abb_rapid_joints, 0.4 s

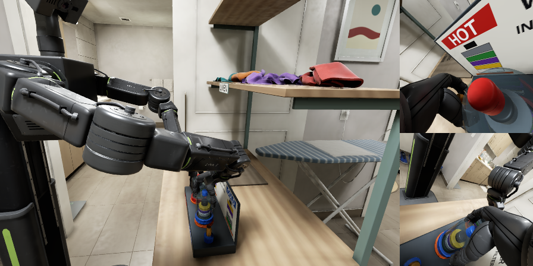R joints 74 44 -96 74 122 -71 -97, 503 -202 123, 0 0 -100, -42 91 0, 69, tips 13 -1 105, 20 80 105, 5 80 105, -8 34 55, -19 33 49. L joints 80 -2 -123 75 58 -81 137, 515 -4 57, 0 0 -100, -71 -70 0, 41, tips 13 -12 105, 20 -66 105, 5 -66 105, -9 -34 55, -18 -33 50. Torso joints 808. Base. Camera 366 -722 493, 21 94 -27, 98 -21 2
T_ROB_R: MoveAbsJ [74.3,43.9,-95.6,73.9,122.5,-70.7,-96.6], vmax, fine, tool0;
T_ROB_R: g_MoveTo 68.6;
T_ROB_R: Set_thumb [12.6,-1.3,104.6];
T_ROB_R: Set_index [20.2,79.6,105.4];
T_ROB_R: Set_middle [5.3,80.2,105.4];
T_ROB_R: Set_ring [-8.4,33.8,55.4];
T_ROB_R: Set_little [-18.5,33.4,49.0];
T_ROB_L: MoveAbsJ [80.1,-2.4,-123.2,75.3,58.1,-80.9,137.3], vmax, fine, tool0;
T_ROB_L: g_MoveTo 41.0;
T_ROB_L: Set_thumb [13.0,-12.3,104.5];
T_ROB_L: Set_index [20.0,-65.8,105.3];
T_ROB_L: Set_middle [5.3,-65.9,105.2];
T_ROB_L: Set_ring [-8.6,-34.1,54.9];
T_ROB_L: Set_little [-18.1,-32.7,49.8];
Set_torso [807.6];
Set_base [0.0,0.0,0.0];

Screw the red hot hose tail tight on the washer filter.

T_ROB_R: MoveAbsJ [74.4,43.6,-95.6,73.4,122.5,-71.5,-97.4], vmax, fine, tool0;
T_ROB_R: g_MoveTo 64.0;
T_ROB_R: Set_thumb [12.6,2.7,104.6];
T_ROB_R: Set_index [20.2,75.6,105.4];
T_ROB_R: Set_middle [5.3,76.2,105.4];
T_ROB_R: Set_ring [-8.5,33.8,55.6];
T_ROB_R: Set_little [-17.4,32.4,50.3];
T_ROB_L: MoveAbsJ [80.2,-2.8,-123.4,74.8,58.8,-81.1,137.5], vmax, fine, tool0;
T_ROB_L: g_MoveTo 35.8;
T_ROB_L: Set_thumb [13.0,-17.3,104.5];
T_ROB_L: Set_index [20.0,-61.8,105.3];
T_ROB_L: Set_middle [5.2,-61.9,105.2];
T_ROB_L: Set_ring [-8.7,-34.1,54.8];
T_ROB_L: Set_little [-18.0,-32.3,49.8];
